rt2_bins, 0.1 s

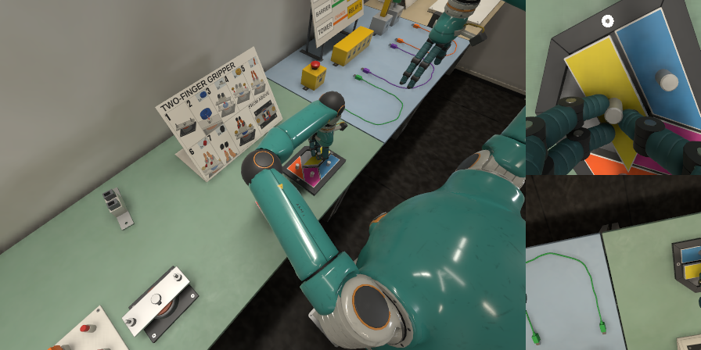R 364 -353 335, 0 0 -100, 0 100 0, 126, tips 0 -75 146, 12 74 147, -12 74 147. L 473 -113 49, 3 -2 -100, -94 35 -3, 4, tips 0 12 145, 12 -11 147, -12 -6 145. Base. Camera 155 373 768, 44 -33 -84, -63 -78 -2

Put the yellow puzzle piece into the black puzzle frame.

0 128 128 128 128 128 128 0 128 128 128 128 128 128 128 128 128 128 128 126 128 128 128 255 128 128 128 128 128 128 128 128 128 128 128 128
